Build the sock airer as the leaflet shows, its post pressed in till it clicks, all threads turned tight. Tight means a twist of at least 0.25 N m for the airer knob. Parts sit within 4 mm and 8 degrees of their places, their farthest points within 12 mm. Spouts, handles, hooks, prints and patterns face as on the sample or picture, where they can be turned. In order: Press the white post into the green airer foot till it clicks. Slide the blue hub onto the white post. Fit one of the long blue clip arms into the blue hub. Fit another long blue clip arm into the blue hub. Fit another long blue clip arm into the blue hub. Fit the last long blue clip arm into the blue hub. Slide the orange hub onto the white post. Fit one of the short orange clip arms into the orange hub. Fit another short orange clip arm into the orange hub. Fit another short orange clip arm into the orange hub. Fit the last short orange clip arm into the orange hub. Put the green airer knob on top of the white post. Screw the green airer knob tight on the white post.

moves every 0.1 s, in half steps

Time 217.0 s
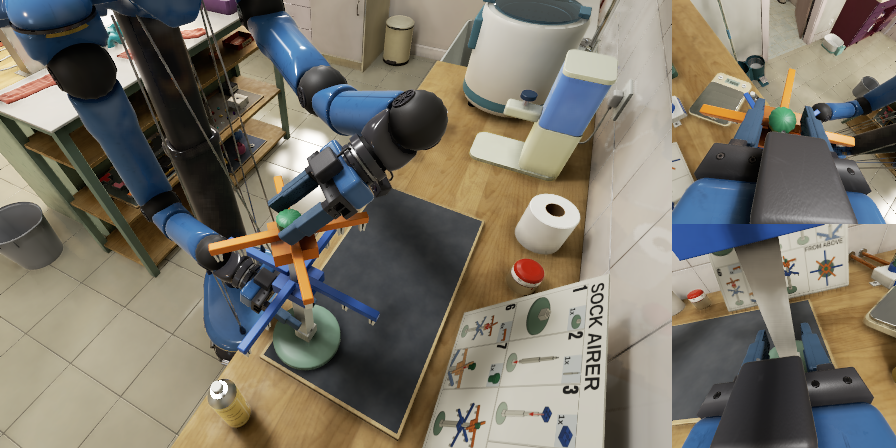C550 R486674336584526452450500413047e383682419 L480602336420553471466500594053e494600420

R485494508 L513490506
R473490516 L528482510499500502500
R463488523499500497500 L537470515497500503500
R452488528497502495540 L542460520494500506540
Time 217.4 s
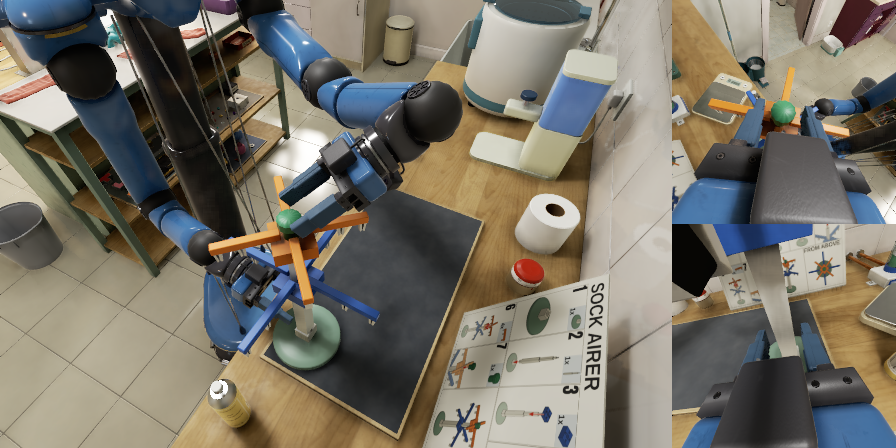C550 R480673339584526452450500413047e379683423 L485599338419552471466501594053e497596421

R440494539494508487540 L541442529483504518540
R431500546493514478540 L534426537471510528540
R429504548491516476540 L528424541470512532540
R435506543491514478540 L523430539473510531539
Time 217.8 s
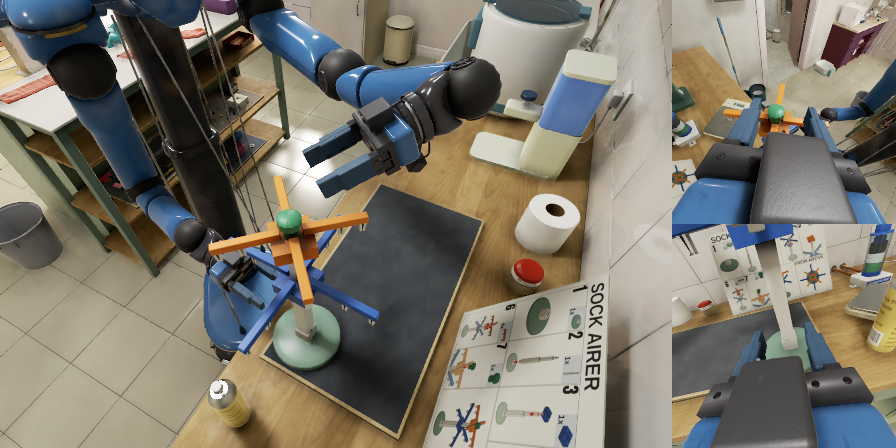C550 R466673349582512443443503418064e365682439 L493584345410531469471511595070e505594426

R449506531493512483530 L516448529479508525500
R468504519498508489500 L509470518487506514500
R485502506497504495500 L504486506494502506500
hold
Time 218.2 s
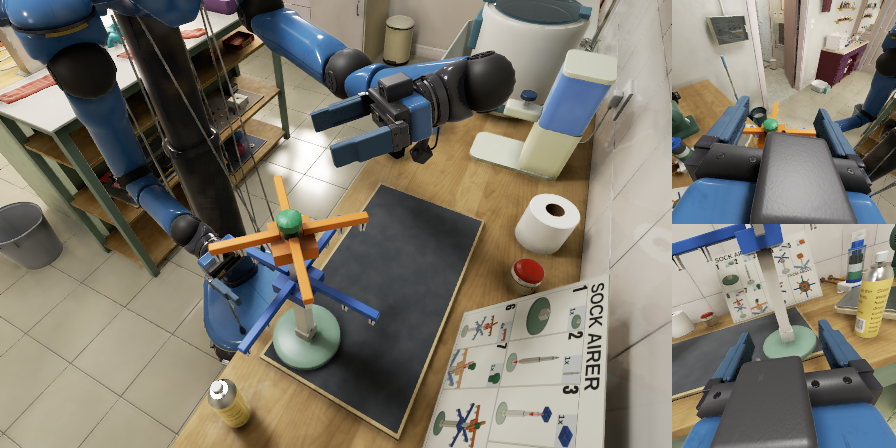C550 R458673354579503438438506422094e357679447 L496576350406516470473519594094e507596428

hold
hold
hold
hold
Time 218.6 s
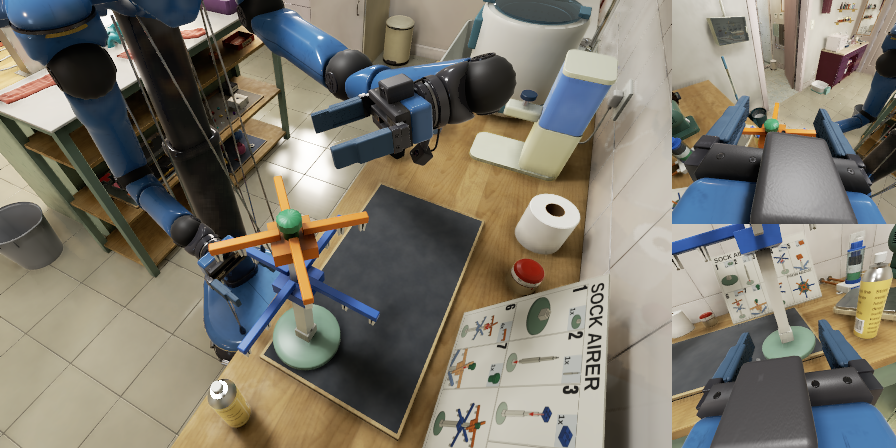C550 R458674353578502438438505422094e357679447 L496576349406516470473519594094e507596428

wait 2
R500500500
hold
L499498502
hold
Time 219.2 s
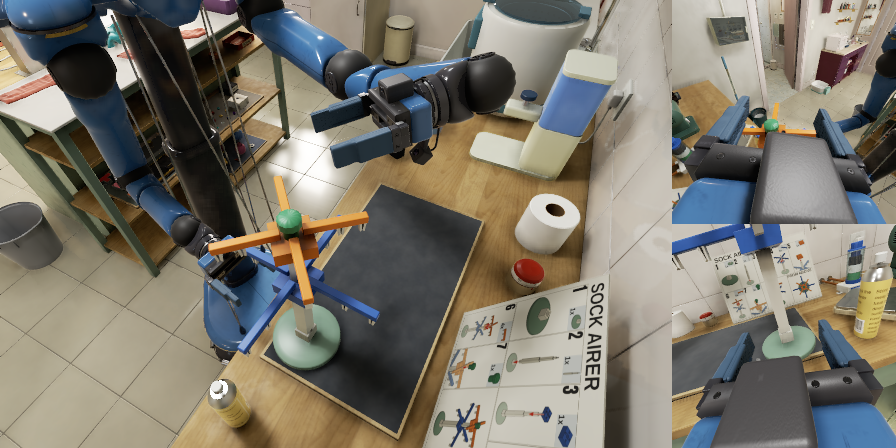C550 R458674353578502438438505422094e357679447 L496576350406516470473519594094e507596428

hold
hold
hold
hold
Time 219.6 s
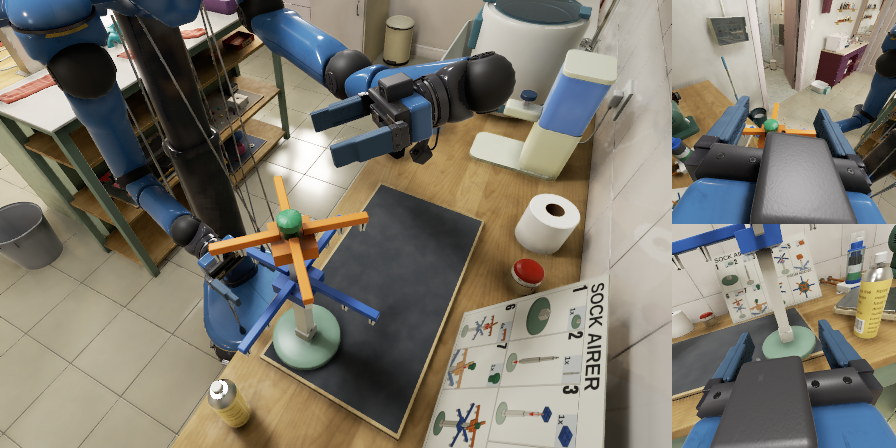C550 R458674353578502438438505422094e357679447 L496576350406516470473519594094e507596428

done
